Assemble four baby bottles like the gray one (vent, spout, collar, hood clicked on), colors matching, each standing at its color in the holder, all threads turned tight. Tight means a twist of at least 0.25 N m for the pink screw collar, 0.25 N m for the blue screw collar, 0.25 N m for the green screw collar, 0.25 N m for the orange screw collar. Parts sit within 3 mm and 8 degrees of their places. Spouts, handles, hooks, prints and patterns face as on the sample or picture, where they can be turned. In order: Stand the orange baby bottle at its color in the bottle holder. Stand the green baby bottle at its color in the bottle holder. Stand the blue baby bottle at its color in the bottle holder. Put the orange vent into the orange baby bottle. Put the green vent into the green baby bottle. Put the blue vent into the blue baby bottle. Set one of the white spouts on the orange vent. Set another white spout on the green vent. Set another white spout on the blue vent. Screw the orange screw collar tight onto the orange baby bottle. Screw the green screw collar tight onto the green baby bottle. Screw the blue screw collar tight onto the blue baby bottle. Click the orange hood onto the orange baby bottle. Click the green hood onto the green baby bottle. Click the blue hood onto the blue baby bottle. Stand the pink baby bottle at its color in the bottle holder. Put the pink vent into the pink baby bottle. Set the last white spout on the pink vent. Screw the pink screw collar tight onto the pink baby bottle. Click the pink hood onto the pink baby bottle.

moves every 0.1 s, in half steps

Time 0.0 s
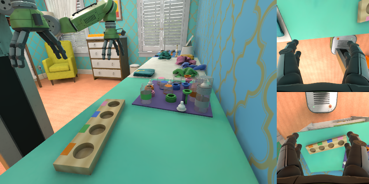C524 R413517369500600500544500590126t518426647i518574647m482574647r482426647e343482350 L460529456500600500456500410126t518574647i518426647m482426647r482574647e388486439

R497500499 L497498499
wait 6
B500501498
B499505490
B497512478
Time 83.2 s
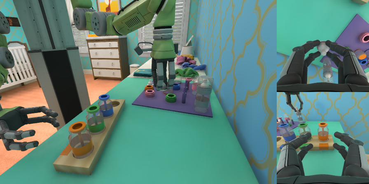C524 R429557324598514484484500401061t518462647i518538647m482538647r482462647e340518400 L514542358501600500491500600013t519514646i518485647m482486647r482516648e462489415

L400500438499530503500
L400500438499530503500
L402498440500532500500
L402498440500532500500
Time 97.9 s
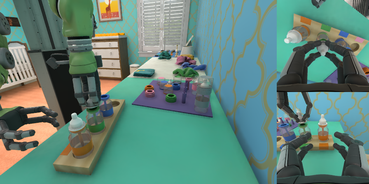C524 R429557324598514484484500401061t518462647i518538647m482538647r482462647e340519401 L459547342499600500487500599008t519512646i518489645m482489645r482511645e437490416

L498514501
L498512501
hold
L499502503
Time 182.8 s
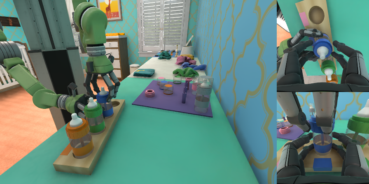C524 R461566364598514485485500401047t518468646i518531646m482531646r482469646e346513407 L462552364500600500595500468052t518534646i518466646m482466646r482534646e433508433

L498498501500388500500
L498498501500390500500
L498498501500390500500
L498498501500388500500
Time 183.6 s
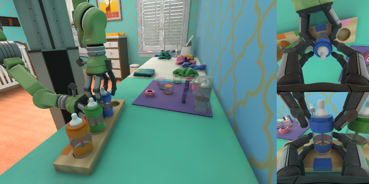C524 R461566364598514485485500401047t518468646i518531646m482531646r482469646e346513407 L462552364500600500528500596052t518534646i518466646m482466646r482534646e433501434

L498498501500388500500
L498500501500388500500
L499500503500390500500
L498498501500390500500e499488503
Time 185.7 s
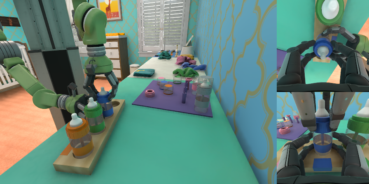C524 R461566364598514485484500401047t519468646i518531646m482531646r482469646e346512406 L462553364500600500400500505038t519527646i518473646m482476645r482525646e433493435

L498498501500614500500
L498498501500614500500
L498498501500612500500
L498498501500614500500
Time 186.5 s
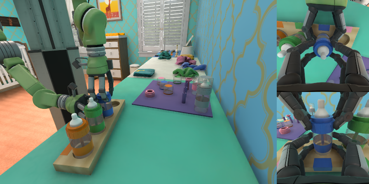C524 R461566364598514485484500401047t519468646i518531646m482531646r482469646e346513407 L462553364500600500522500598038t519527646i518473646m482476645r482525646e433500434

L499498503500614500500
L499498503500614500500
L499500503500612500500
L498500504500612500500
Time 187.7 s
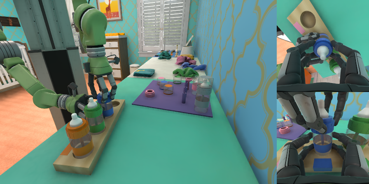C524 R461566364598514485485500401047t519468646i518531646m482531646r482468646e346512407 L462553364500600500569500428038t519527646i518473646m482476645r482525646e433509433

L499498503500538500500m501531487r501467486
L501498502500528500500
L501498502500518500500
L499498503500514500500
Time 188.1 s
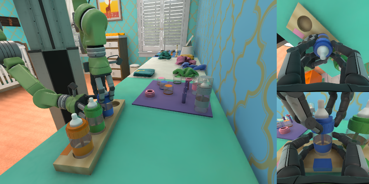C524 R461566364598514485484500401047t519468646i518531646m482531646r482468646e346512406 L462553364499600500551500414038t519527646i518473646m482476645r482525646e434509433

L499498503499514498500
L499498503499514498500
L501498502500512500500i501536484m501531487r501466485
L501498502500512500500
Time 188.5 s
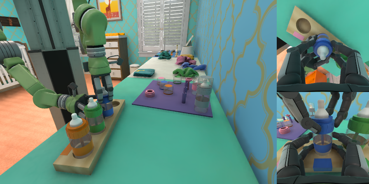C524 R461566364598514484484500401047t519468646i518531646m482531646r482468646e346512407 L462553364500600500542500409038t519527646i518473646m482476645r482525646e433510433

L501498502500512500500
L499498503500514500500
L499498503500514500500
L501498502500512500500i501536484m501531487r501466485
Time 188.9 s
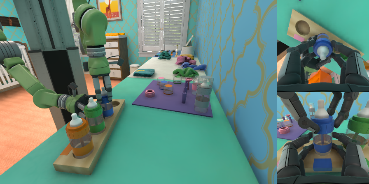C524 R461566364598514484484500401047t519468646i518531646m482531646r482468646e346512407 L462553364499600500534500406038t519527646i518473646m482476645r482525646e434510433

L501498502500512500500i501536484m501530487r501466485
L499498503499514498500i501536484m501530487r501467485
L499498503499514498500i501536484m501530487r501467485
L501498502500514500500i501536484m501530487r501466485
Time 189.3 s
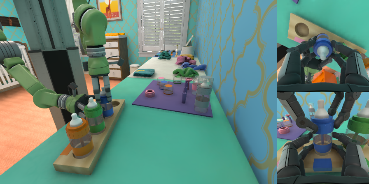C524 R461566364598514484484500401047t519468646i518531646m482531646r482468646e346512407 L462553364500600500524500403038t519527645i518473646m482476645r482525646e433511433

L501498502500514500500i501536484m501530487r501466485
L501498502500514500500i501536484m501530488r501467486
R498498501500500500500 L498498501500498500500i501536484m501530488r501467486
Li501536484m502530488r501466486
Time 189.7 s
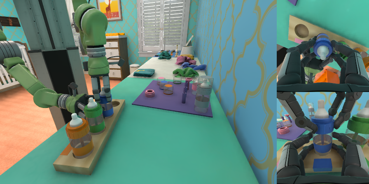C524 R461566364597515483483500401047t519468646i518531646m482531646r482468646e346512407 L462553364499600500521500402038t520527646i518473646m482477645r482525646e434511433

Li502536484m502530488r502467486
Li502535484m502530487r502467485
Li502535484m502530487r502467485
Rt500519495i500472491m500473492r500528491 Lt499482494i501527489m501523491r501474490
Rt500507499i500490498m500491498r500510498 Lt500494499i500510498m500508498r500491498
Rt500499500i500501500m500501500r500499500 L499494503t500501500i500500501m500499500r500501500
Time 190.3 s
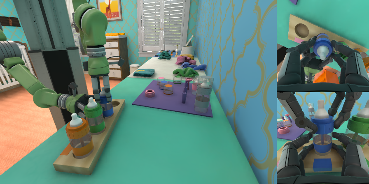C524 R461566364598515484483500401048t519467646i518531646m482531646r482467647e346512407 L462553364499600500522500402040t520528646i518472646m482476646r482525646e434510433

Rt500499500m500501500r500499500 Lt500501500i500499500m500499500r500501500
Rt500499500i500502500m500502500r500499500 Lt500502500i500499500m500499500r500501500
Rt500499500i500502500m500502500r500499500 Lt500502500i500498500m500498500r500501500
Rt500496500i500506500m500505500r500496500 Lt500505500i500495500m500493500r500506500
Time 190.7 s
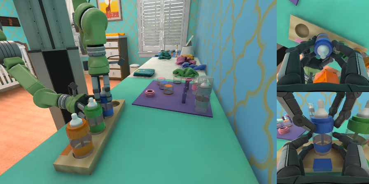C524 R461566364598514484484500401053t519465647i518533646m482534646r482465647e346512407 L462553364499600500522500402044t520531646i518470647m482474646r482528646e434510433

Rt500495500r500495500 Lt499506500i500494500m500491500r500508500
Rt500497500i500504500m500504501r500496500 Lt499504500i500496500
Rr500498500 Lt499500500r500503500
R497498502e507490496 L498496501m500499501e500488500
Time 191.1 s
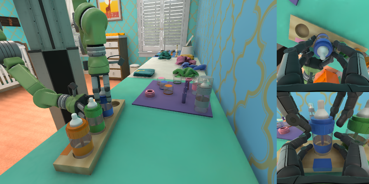C524 R461566364598514484484500401061t519461647i518538646m482538647r482461647e346512407 L462553364499600500521500402053t519535646i518466647m482466646r482535646e434510433

R482498505e492490503 L498478501e501482497
R463498509 L502456503500498500500
R447502513 L513438513500494500500
R443496511 L529434526500486500500t500500501
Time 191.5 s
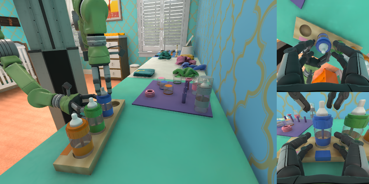C524 R453566365598515484484500401061t519461647i518538646m482538647r482461647e342511409 L464543365499600500524500403053t519534646i518466647m482466647r482535646e434505432

R442490502 L552460543500476500500
R446484490 L573494558500470500500
R453478476 L582516564502466499500
R459474467 L583524565502466499500
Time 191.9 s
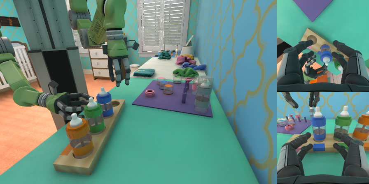C524 R442563362598515484484500401061t519461647i518538646m482538647r482461647e335508413 L479542377499600500545500411053t519534647i518466647m482466647r482535646e436503436

R462472463501500497500 L582526564502466499500
R460472464 L582526564501464497500
R466476470 L579524563501464497500
R473482477 L580526565501466497500
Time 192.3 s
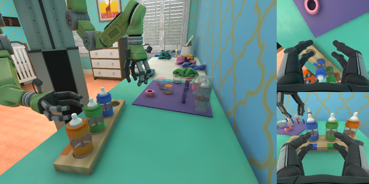C524 R436558356598514484484500401061t519461647i518538646m482538647r482461647e334505414 L494547389499600500564500423053t519534647i518466647m482466647r482535646e440506438

R485490488 L580526565501466497500
L582526564501466497500
R498498501 L582526564502466499500
L582524564502466499500
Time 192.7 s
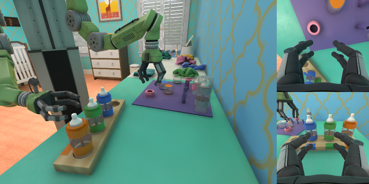C524 R434557354598514484484500401061t519461647i518538646m482538647r482461647e334504414 L512553402499600500581501441053t519534647i518466647m482466647r482535646e447508439

L580524565501466497500
L580524565501466497500
L577526560501466497500
L571524554501470497500
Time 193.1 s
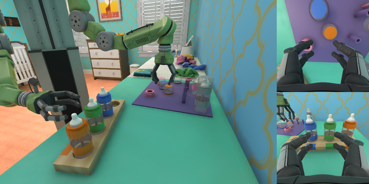C524 R434557354598514484484500401061t519461647i518538646m482538647r482461647e334504414 L530559417499600500594501465053t519534647i518466647m482466647r482534646e457507440

L553520542501476497500
L535514528501484497500
L516506514501492497500
L503500505
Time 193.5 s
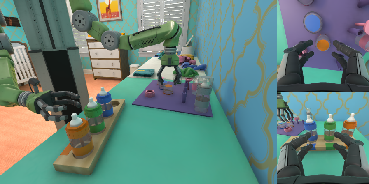C524 R434557354598514484484500401061t519461647i518538646m482538647r482461647e334504414 L537562422499600500597501475053t519534647i518466647m482466647r482534646e463506441

hold
hold
hold
L500514500
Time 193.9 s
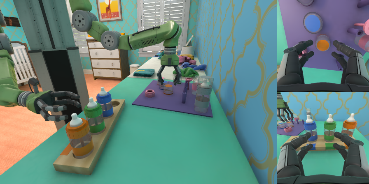C524 R434557354598514484484500401061t519461647i518538646m482538647r482461647e334504414 L537562422500600500597500475053t519534647i518466647m482466647r482534646e463507441

L498528501
L497534502
L498528501t500496500i500503500m500503500r500498500
L498524501t500494500i500505500m500505500r500495500
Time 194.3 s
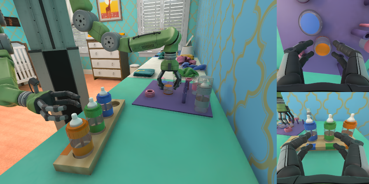C524 R434557354598514484484500401061t519461647i518538646m482538647r482461647e334504414 L537569422500600500597500475050t519533647i518467647m482467647r482534646e463508441

L497520499i500505500m500505500
L497510499t500494500i500505500m500506500r500495501
Lt500494500i500505500m500506500r500495500
Lt500494500i500505500m500506500r500495500
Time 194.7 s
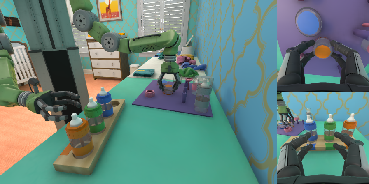C524 R434557354598514484484500401061t519461647i518538646m482538647r482461647e334504414 L537572422500600500597500475040t519527647i518471647m482472647r482529647e463509441

L497498502t500499500i500501500m500501500r500494500
Lt500500499r500498500
Lt500485495i500519494m500520494r500482495
Lt500473489i500536485m500537484r500467486
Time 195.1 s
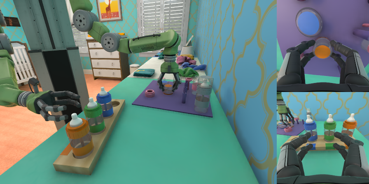C524 R434557354598514484484500401061t519461647i518538646m482538647r482461647e334504414 L537572422500600500597500475037t519525647i518473646m482473647r482525647e463509441

Lt500473489i500536484m500537483r500466485
Li500535485m500535484
Lt499475490
L498494501i500534486m500534485
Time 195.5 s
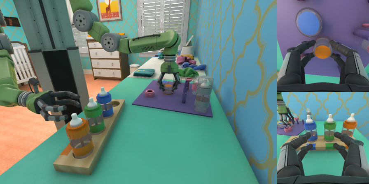C524 R434557354598514484484500401061t519461647i518538646m482538647r482461647e334504414 L537572422500600500597500475035t520524646i518474646m482475646r482525646e462509441

L497474499
L492450495
L475434473500496500500
L457432449500494500500t498473489i500536484m500536483r500466484
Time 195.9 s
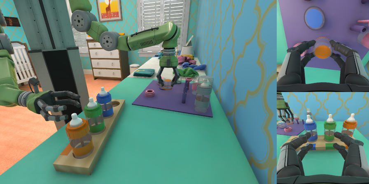C524 R434557354598514484484500401061t519461647i518538646m482538647r482461647e334504414 L534562418500600500597500476035t520524646i518474646m482475646r482524646e461507441

L440444429500492500500t498470487i500540481m500540480r500462481
L431460419498490501500t499467484i500544477m500544476r500458477
L427470414499490503500t499466483i500545475m500546474r500457475
L428472411499490503500
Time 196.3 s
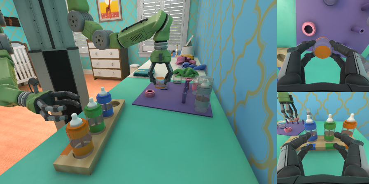C524 R434557354598513484484500401061t519461647i518538646m482538647r482461647e334504414 L521553401501600500599499483034t520524646i518474646m482475646r482524646e454505437

L426472412498490501500
L427472414498490501500
L426470412499490503500
L426470412499488503500
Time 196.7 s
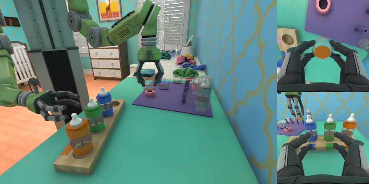C524 R434557354598513484484500401061t519461647i518538646m482538647r482461647e334504414 L506548383500600500600500490034t520524646i518474646m482475646r482524646e449502432

L425472413500488500500
L425472413498490501500
L427472414498490501500
L427470414498490501500
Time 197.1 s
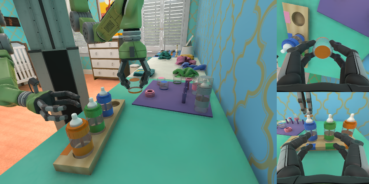C524 R434557354598513484484500401061t519461647i518538646m482538647r482461647e334504414 L492543367501600500600499498034t520524646i518474646m482475646r482524646e446497426

L427470414498490501500
L427470414498490501500t498472488i501539482m501539481r501464483
L428472415498490501500t498473489i501538483m501538482e493474445
L428472415498490501500t499470487i501542479m501543478r501461480e491474442
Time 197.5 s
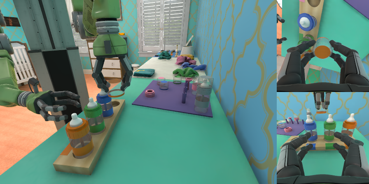C524 R434557354598514484484500401061t519461647i518538646m482538647r482461647e334504415 L476536346501600500600499506034t519524646i518474646m482474646r482524646e444491416

L428474415498490501500t499473488i501538482m501539481r501465483e489472438
L428474415498490501500t499469486i501542479m501543478r501461480
L430482417498490501500t498467484i501546475m501546474r501457476
L434488421498490501500i501546475m501546474r501457476
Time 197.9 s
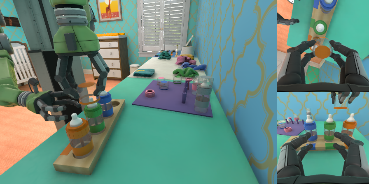C524 R434557354598514484484500401061t519461647i518538646m482538647r482461647e334504415 L463532330500600500599500512034t519524646i518474646m482475646r482524646e441484403

L448494438498492501500i501546475m501546474r501457476
L464498459t499467484i501545475m501546474r501457476
L483500480498498501500
Lt499472488i501539482m501539481r501464483
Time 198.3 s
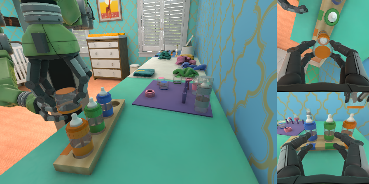C524 R434557354598513484484500401061t519461647i518538646m482538647r482461647e334504415 L454532320500600500599500516034t519524646i518474646m482475646r482524646e438480395

Lt499476491i501534486m501534485r501469487
L500500504i501534486m501535485r501469487
Li501534485m501535484r501469486
Li501534486m501535485r501468486
Li501534486m501535485r501468486
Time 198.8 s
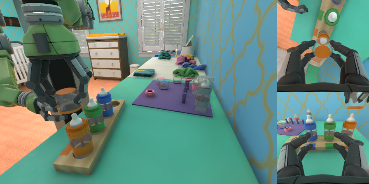C524 R434557354598513484484500401061t519461647i518538646m482538647r482461647e334504415 L455532320499600500599501516035t520524646i518474646m482475646r482524646e438481395

Li501534486m501535485r501468486
Li501534486m501535485r501468486
Li501534486m501535485r501468486
Li501534486m501535485r501468486
Li501534486m501535485r501468486
Li501534486m501535485r501468486
L501498502i501534486m501535485r501468486
Li501534486m501535485r501468486
Li502534486m502535485r502468486
Li502534486m502535485r502468486
Li502534486m502535485r502468486
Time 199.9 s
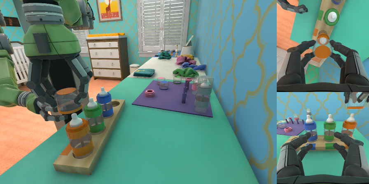C524 R434557354598513484484500401061t519461647i518538646m482538647r482461647e334504415 L455532320499600500599501516035t520524646i518474646m482475646r482524646e438481395

L501502502i502534486m502535485r502468486
L504508502i502534486m502535485r502468486
L504514502496500498500i502534486m502535485r502468486
L502518506491500497500i502534486m502535485r502468486
